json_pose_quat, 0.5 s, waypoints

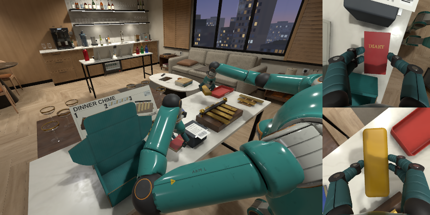R 711 -363 904, 39 -27 -88, -57 -82 0, 51, tips 0 -34 145, 12 33 146, -12 33 146. L 429 210 886, 7 -22 -97, -98 -18 -3, 50, tips 0 33 145, 12 -33 147, -12 -34 146. Base. Camera 52 578 1366, 70 -52 -49, -61 -79 -4
{"right": {"position": [0.711, -0.363, 0.904], "rotation": [0.072, 0.927, -0.288, 0.230], "gripper": 0.051, "thumb": [0.000, -0.034, 0.145], "index": [0.012, 0.033, 0.146], "middle": [-0.012, 0.033, 0.146]}, "left": {"position": [0.429, 0.210, 0.886], "rotation": [0.064, 0.761, -0.638, 0.097], "gripper": 0.050, "thumb": [0.000, 0.033, 0.145], "index": [0.012, -0.033, 0.147], "middle": [-0.012, -0.034, 0.146]}, "base": [0.000, 0.000, 0.000]}

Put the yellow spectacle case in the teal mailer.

{"right": {"position": [0.670, -0.321, 0.919], "rotation": [0.004, 0.971, -0.019, 0.239], "gripper": 0.036, "thumb": [0.000, -0.018, 0.141], "index": [0.012, 0.020, 0.143], "middle": [-0.012, 0.020, 0.143]}, "left": {"position": [0.471, 0.139, 0.933], "rotation": [0.115, 0.735, -0.648, 0.162], "gripper": 0.035, "thumb": [0.000, 0.016, 0.141], "index": [0.012, -0.016, 0.143], "middle": [-0.012, -0.023, 0.144]}}
